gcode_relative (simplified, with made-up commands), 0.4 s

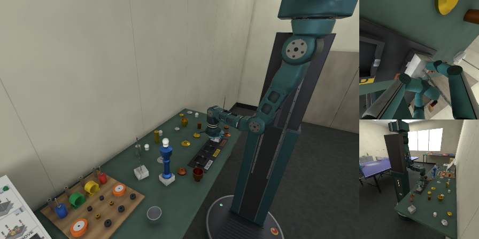R -105 -315 47, -62 1 -79, -79 2 62, 38, tips 0 30 106, 22 13 150, -24 14 151. Base. Camera 853 -27 697, -76 -46 -47, -52 86 1

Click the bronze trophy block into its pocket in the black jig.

G91 G1 X14.7 Y-0.5 Z21.1 A0.0 B0.0 C0.0 S37.1
M100 (index) -2.7 -1.8 0.6
